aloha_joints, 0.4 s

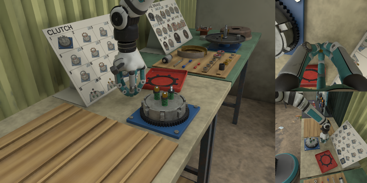R joints 4 59 73 0 47 42, 709 -47 47, 0 0 -100, 69 -73 0, 10, tips 0 -11 147, 10 -3 146, 8 10 146, -8 13 147, -13 -4 146. Torso joints 733. Camera 331 532 398, 46 -76 -45, -87 -49 -6
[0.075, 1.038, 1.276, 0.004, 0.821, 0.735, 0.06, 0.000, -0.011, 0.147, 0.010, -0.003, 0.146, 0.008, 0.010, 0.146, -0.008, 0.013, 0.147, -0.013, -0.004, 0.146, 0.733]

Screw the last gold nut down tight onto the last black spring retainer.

[0.074, 0.885, 1.447, -0.003, 0.808, -0.070, 0.00, 0.000, 0.001, 0.140, -0.004, 0.001, 0.137, -0.002, -0.002, 0.137, 0.001, -0.002, 0.137, 0.002, 0.001, 0.137, 0.733]
